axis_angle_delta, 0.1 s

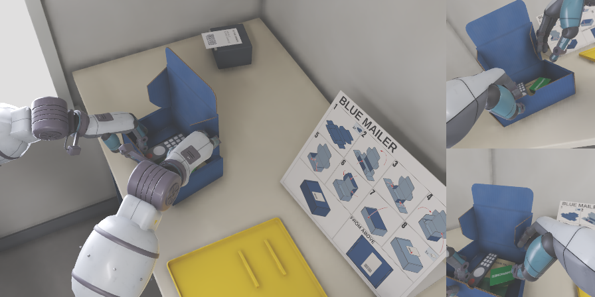R 704 -63 139, 23 49 -84, 97 -2 26, 48, tips 21 23 153, 30 90 154, 5 93 154. L 626 83 60, 22 -18 -96, -97 1 -23, 0, tips 22 -56 151, 29 -73 154, 6 -72 154. Base. Camera 290 -752 1141, 38 51 -77, 80 -60 0

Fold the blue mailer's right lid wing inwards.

right position: 1.4 2.4 -0.5; rotation: -0.81 -0.54 -0.22 7.8; gripper: 4.9; thumb: 0.0 0.0 0.0; index: 0.0 0.0 0.0; middle: 0.0 0.0 0.0
left position: 0.3 0.0 -1.4; rotation: 0.19 0.98 0.08 0.8; thumb: 0.3 -2.2 -1.0; index: 0.0 1.6 -0.6; middle: 0.0 0.9 -0.4
base: 0.0 0.0 0.0
